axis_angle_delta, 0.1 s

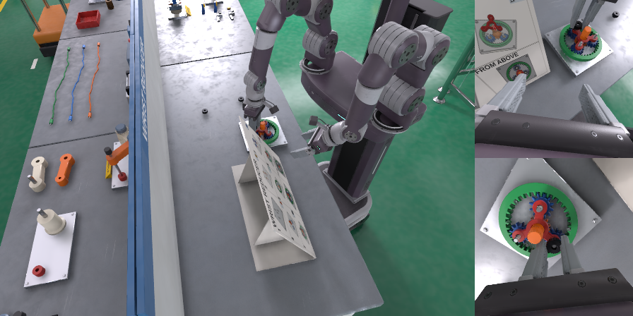R 373 -164 67, 1 0 -100, 85 52 1, 25. L 315 51 113, 33 -62 -71, -88 -47 0, 90. Base. Camera 872 593 974, -30 -56 -77, -85 52 -4

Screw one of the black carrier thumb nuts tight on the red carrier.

right position: -0.1 -0.3 0.0; rotation: -0.02 0.01 -1.00 4.4; gripper: 3.7
left position: 0.0 -0.1 0.0; rotation: 0.98 -0.19 -0.03 0.1
